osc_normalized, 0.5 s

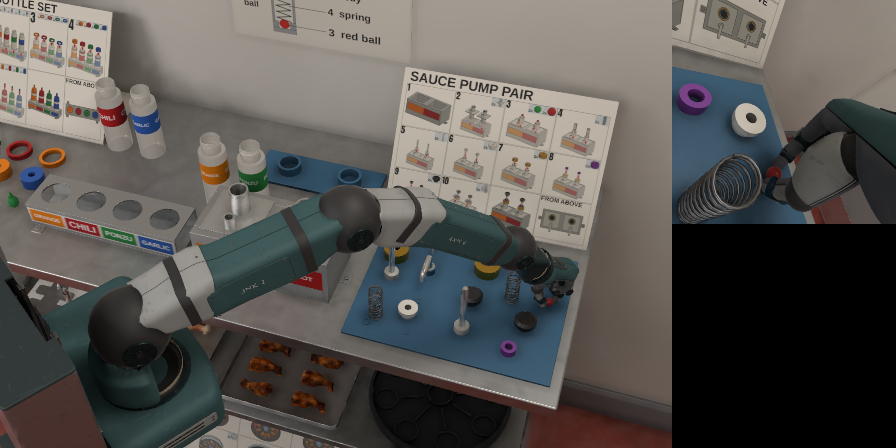R 787 -168 20, 0 0 -100, 97 -25 0, 4, tips 15 32 124, 16 58 126, 7 44 66. Base. Camera -166 -826 1350, 41 57 -71, 80 -61 -3

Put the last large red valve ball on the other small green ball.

[-0.139, 0.177, 0.514, -0.002, -0.007, 0.048, 1.00, 0.000, -0.006, 0.003, 0.000, 0.014, 0.008, 0.001, 0.002, 0.006, 0.000, 0.000, 0.000]
